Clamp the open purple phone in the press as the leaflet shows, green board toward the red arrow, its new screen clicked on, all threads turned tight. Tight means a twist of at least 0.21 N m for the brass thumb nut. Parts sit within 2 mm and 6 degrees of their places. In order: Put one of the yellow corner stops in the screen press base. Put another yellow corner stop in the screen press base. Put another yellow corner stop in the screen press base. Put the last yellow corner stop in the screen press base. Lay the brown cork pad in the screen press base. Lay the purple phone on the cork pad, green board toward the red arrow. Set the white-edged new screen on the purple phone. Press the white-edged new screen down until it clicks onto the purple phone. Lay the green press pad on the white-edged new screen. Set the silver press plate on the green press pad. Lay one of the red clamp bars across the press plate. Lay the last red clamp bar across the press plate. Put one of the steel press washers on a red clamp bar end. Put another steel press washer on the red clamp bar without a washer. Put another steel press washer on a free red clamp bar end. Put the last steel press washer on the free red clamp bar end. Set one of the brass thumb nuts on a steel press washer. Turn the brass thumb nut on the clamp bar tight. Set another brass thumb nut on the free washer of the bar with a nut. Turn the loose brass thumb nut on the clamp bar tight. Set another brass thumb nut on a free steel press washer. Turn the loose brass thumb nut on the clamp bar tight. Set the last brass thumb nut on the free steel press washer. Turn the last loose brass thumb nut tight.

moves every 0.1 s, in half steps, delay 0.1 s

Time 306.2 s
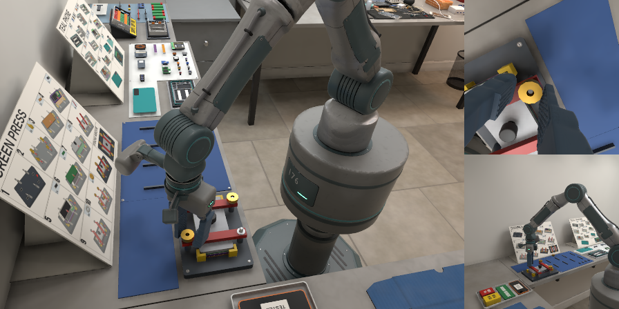C540 R483654363496600502413496549033e541531413

R494496498500448500500
R492498494500418500500
R494498488500396500500
R497498485499384502500
R502498484499382502500
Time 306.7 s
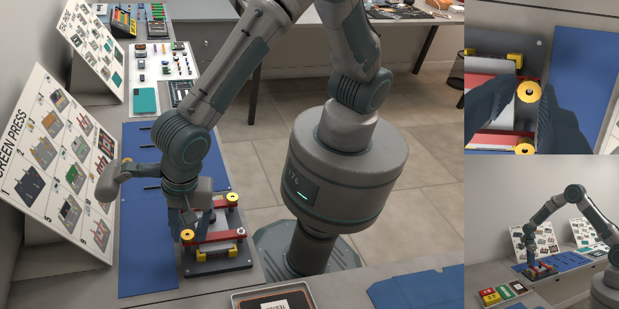C540 R482653361496600500401496486033e541531412

R506498487499382502500
R508496486500382500500
R510496487500382500500
R513498490500382500500
R517498495498384499500
